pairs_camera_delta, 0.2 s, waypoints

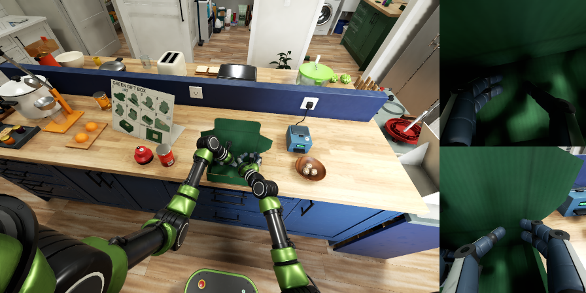R 149 44 873, 21 -48 85, 98 11 -18, 24, tips 0 -21 146, 12 20 147, -12 20 147. L 34 88 944, 8 32 94, 91 36 -20, 31, tips 0 24 144, 12 -25 146, -12 -23 145. Base. Head 8 50. Camera 1711, 0 -64 -77

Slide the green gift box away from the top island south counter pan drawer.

R: position x=+3 y=-13 z=+13 rotation rx=-0.1 ry=+0.0 rz=+0.0 grip=+1 thumb thumb_x=+0 thumb_y=+0 thumb_z=+0 index index_x=+0 index_y=+0 index_z=+0 middle middle_x=+0 middle_y=+0 middle_z=+0 | L: position x=+2 y=-10 z=+19 rotation rx=+0.3 ry=-0.3 rz=+0.1 grip=+3 thumb thumb_x=+0 thumb_y=+3 thumb_z=+2 index index_x=+0 index_y=+0 index_z=+0 middle middle_x=+0 middle_y=-1 middle_z=+1 | base forward=+0 left=+0 turn_left=+0.0
